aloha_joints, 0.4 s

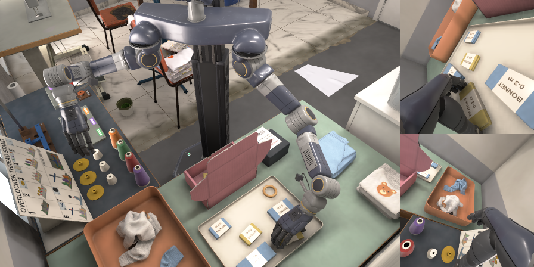R joints 64 82 -55 92 89 -88 -10, 502 -292 295, 0 0 -100, 82 57 0, 96, tips 15 -12 123, 21 106 124, 4 106 125, -13 107 122, -28 104 102. L joints 60 59 -59 49 82 -71 -86, 572 444 22, 19 12 -97, -55 83 0, 96, tips 15 10 124, 21 -104 125, 4 -103 125, -12 -103 121, -27 -97 106. Torso joints 541. Base. Camera 1034 331 1077, -61 -23 -76, -26 96 -8
[1.045, 1.025, -1.035, 0.857, 1.439, -1.231, -1.509, 1.00, 0.015, 0.010, 0.124, 0.021, -0.104, 0.125, 0.004, -0.103, 0.125, -0.012, -0.103, 0.121, -0.027, -0.097, 0.106, 1.112, 1.440, -0.967, 1.597, 1.554, -1.539, -0.173, 1.00, 0.015, -0.012, 0.123, 0.021, 0.106, 0.124, 0.004, 0.106, 0.125, -0.013, 0.107, 0.122, -0.028, 0.104, 0.102, 0.541, 0.000, 0.000, 0.000]

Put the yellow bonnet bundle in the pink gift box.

[1.044, 1.025, -1.035, 0.856, 1.439, -1.231, -1.510, 0.86, 0.015, 0.000, 0.126, 0.021, -0.099, 0.127, 0.004, -0.100, 0.126, -0.012, -0.099, 0.121, -0.028, -0.099, 0.105, 1.112, 1.440, -0.967, 1.597, 1.554, -1.539, -0.173, 1.00, 0.015, -0.012, 0.123, 0.021, 0.106, 0.124, 0.004, 0.106, 0.125, -0.013, 0.107, 0.122, -0.028, 0.104, 0.102, 0.541, 0.000, 0.000, 0.000]
